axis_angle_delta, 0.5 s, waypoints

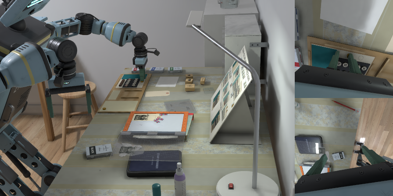R 437 -337 253, -2 -2 -100, -94 -35 2, 110. L 490 557 28, -1 0 -100, 2 -100 0, 29. Base. Camera 936 -1486 808, -19 90 -40, 98 17 -7

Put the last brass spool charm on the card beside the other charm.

right position: 0.0 0.0 0.0; rotation: 0.92 -0.33 -0.20 0.3; gripper: 11.0
left position: -2.1 -6.8 2.1; rotation: 0.02 0.21 -0.98 0.9
base: 0.0 0.0 0.0
